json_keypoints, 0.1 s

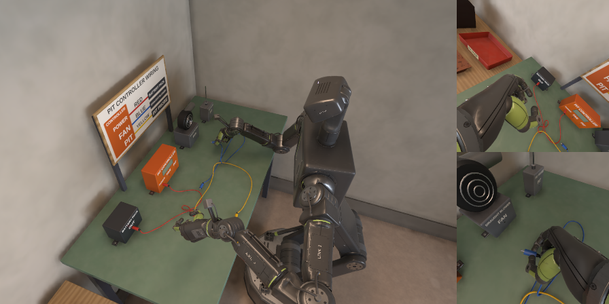R 499 -297 895, 50 29 -82, 8 -95 -29, 1, tips 18 34 106, 18 56 108, 6 45 62, -10 43 56, -22 42 51. L 477 281 1080, 46 -75 -48, -74 -62 26, 12, tips 17 -28 106, 17 -66 108, 6 -44 74, -10 -40 66, -22 -39 59. Base. Camera 235 816 1963, 12 -70 -70, -98 -18 1
{"right": {"points": [439.6, -331.8, 993.3, 498.7, -286.8, 898.4, 500.3, -307.2, 892.2], "thumb": [18.0, 34.3, 106.1], "index": [18.5, 56.4, 108.0], "middle": [6.4, 45.0, 62.5], "ring": [-10.1, 42.6, 56.2], "little": [-22.2, 41.8, 50.7]}, "left": {"points": [421.9, 371.0, 1137.9, 464.5, 271.1, 1084.2, 488.6, 291.1, 1075.9], "thumb": [17.2, -27.6, 106.2], "index": [17.2, -66.5, 108.0], "middle": [6.1, -43.5, 74.2], "ring": [-9.7, -40.3, 65.9], "little": [-21.5, -38.6, 59.0]}, "base": [0.0, 0.0, 0.000]}

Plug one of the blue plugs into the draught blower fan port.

{"right": {"points": [441.8, -348.8, 992.0, 504.9, -311.5, 896.5, 503.4, -330.4, 890.2], "thumb": [18.7, 42.2, 102.1], "index": [20.5, 48.4, 103.7], "middle": [6.3, 45.0, 62.4], "ring": [-10.2, 42.7, 56.1], "little": [-21.9, 41.8, 50.6]}, "left": {"points": [421.8, 370.9, 1138.1, 464.4, 271.1, 1084.4, 488.5, 291.1, 1076.1], "thumb": [17.2, -27.5, 106.9], "index": [16.9, -66.4, 107.9], "middle": [6.1, -43.4, 73.8], "ring": [-9.7, -40.3, 66.1], "little": [-21.3, -38.6, 59.0]}, "base": [0.0, -0.2, 0.000]}
